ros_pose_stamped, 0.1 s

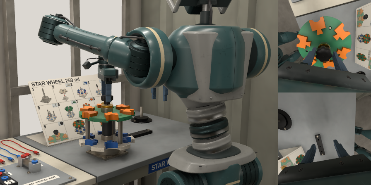R 540 -196 182, 0 0 -100, -97 -23 0, 59. L 433 141 232, -1 1 -100, 97 -24 -1, 54. Base. Camera -879 831 527, 83 -53 -18, -54 -84 1
right_pose: {position: {x: 0.5397, y: -0.1958, z: 0.1822}, orientation: {x: 0.784, y: -0.621, z: 0.002, w: 0.000}}
right_gripper: {position: 0.0587}
left_pose: {position: {x: 0.4327, y: 0.1411, z: 0.2323}, orientation: {x: -0.787, y: -0.617, z: 0.000, w: 0.006}}
left_gripper: {position: 0.0540}
base: {forward: 0.0000, left: 0.0000, turn_left: 0.000}

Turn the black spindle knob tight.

right_pose: {position: {x: 0.5397, y: -0.1959, z: 0.1824}, orientation: {x: 0.784, y: -0.621, z: 0.002, w: 0.000}}
left_pose: {position: {x: 0.4329, y: 0.1414, z: 0.2320}, orientation: {x: -0.608, y: -0.794, z: 0.001, w: 0.004}}
base: {forward: 0.0000, left: 0.0001, turn_left: 0.000}
